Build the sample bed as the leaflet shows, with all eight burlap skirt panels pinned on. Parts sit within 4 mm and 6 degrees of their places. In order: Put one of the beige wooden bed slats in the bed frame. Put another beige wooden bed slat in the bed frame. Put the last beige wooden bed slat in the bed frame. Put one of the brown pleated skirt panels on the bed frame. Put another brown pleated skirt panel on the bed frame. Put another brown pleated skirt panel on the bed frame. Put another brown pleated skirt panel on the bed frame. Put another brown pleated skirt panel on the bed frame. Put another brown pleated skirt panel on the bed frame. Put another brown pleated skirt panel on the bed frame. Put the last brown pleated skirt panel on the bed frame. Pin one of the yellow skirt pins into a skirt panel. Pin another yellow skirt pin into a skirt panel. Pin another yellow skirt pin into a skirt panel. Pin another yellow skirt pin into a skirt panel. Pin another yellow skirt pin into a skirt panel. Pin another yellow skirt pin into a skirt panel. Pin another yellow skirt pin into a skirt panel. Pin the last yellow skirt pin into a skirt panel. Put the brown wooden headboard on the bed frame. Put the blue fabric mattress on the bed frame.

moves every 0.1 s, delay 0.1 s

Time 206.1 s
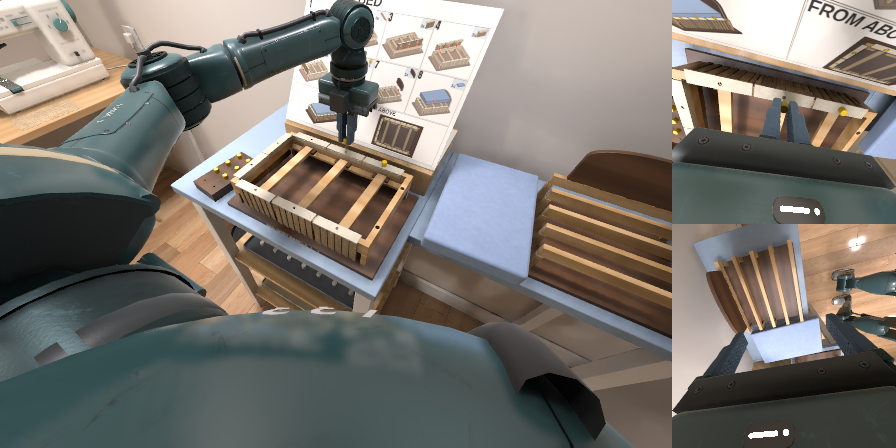C551 R623531310500600500448500414110e605487238 L506587382500600500584500446010e442542342 E531552

L500506500
L500506500
L500506500
L500506500
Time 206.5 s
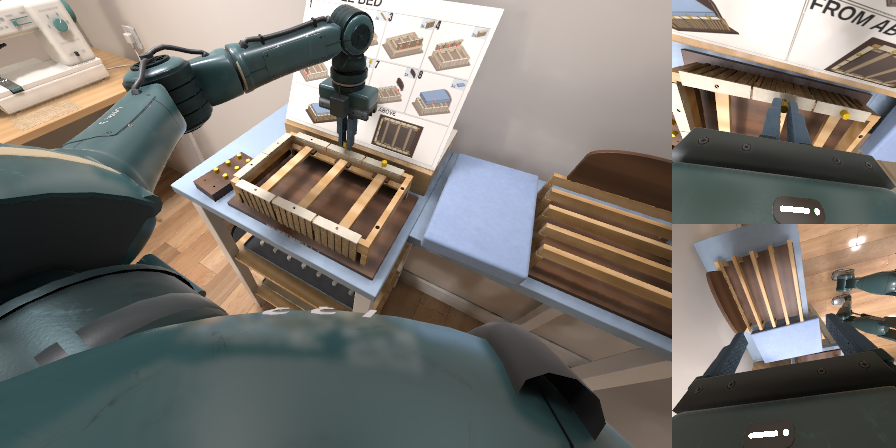C551 R623531310500600500448500414110e605487238 L506589382500600500584500446010e442543342 E531552

L500506500
L500506500
L500506500
L500506500
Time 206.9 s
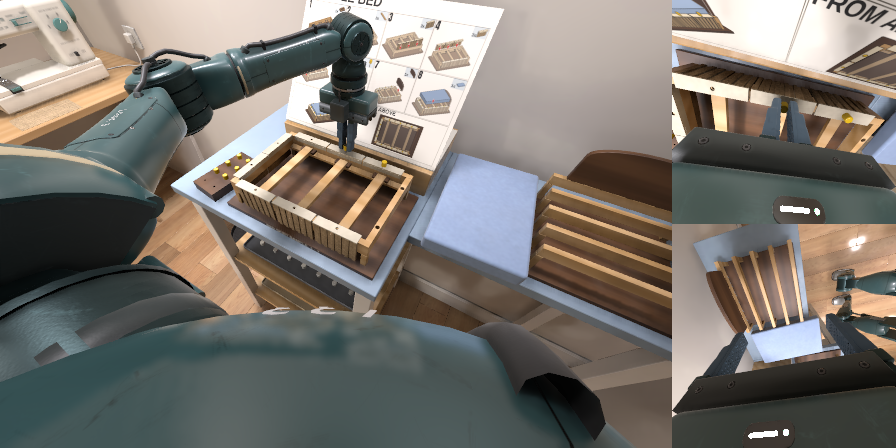C551 R623531310500600500448500414110e605487238 L506592382500600500584500446010e442544342 E531552

L500506500
L500504500
hold
hold
L500500500
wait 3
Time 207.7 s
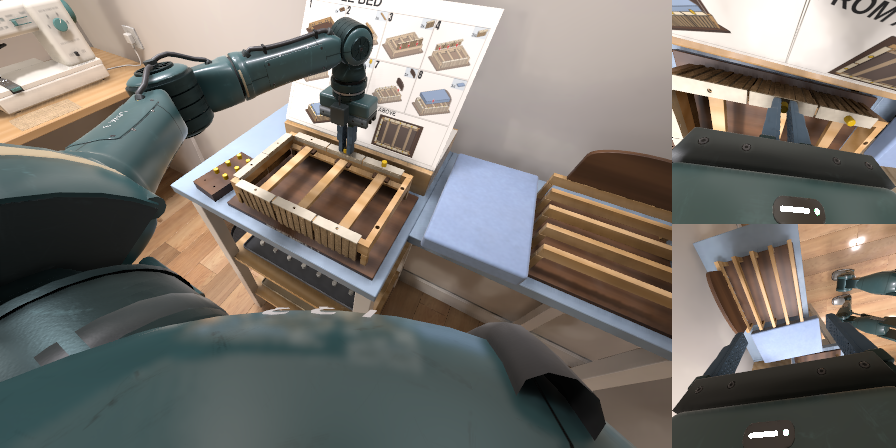C551 R623531310500600500448500414110e605487238 L506593382500600500584500446010e442545342 E531552

L500500500500500500514
hold
hold
hold
hold
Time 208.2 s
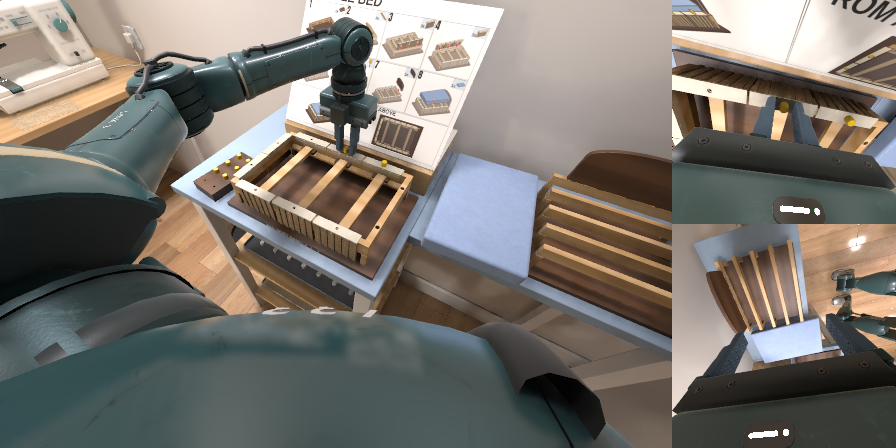C552 R623531310500600500448500414110e605488238 L506593382500600500584500446024e442545342 E531552

hold
L500491500
L497482500
L487478499
L474482498
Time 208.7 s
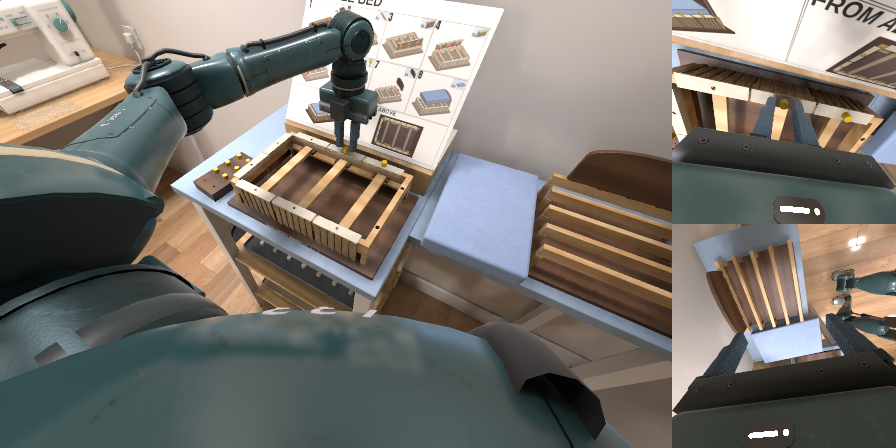C552 R623531310500600500448500414110e605487238 L506589382500600500584500446024e442543342 E531552

L460490496
L450496495
L446499494
L446499495
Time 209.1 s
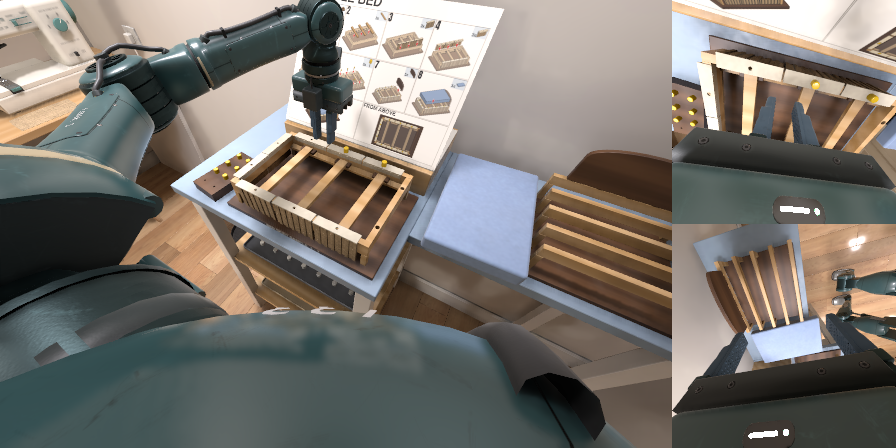C552 R623531310500600500448500414110e605488238 L491585380500600500584500446024e428542339 E531552

L446500495
L447500495
L446500494
L447500494
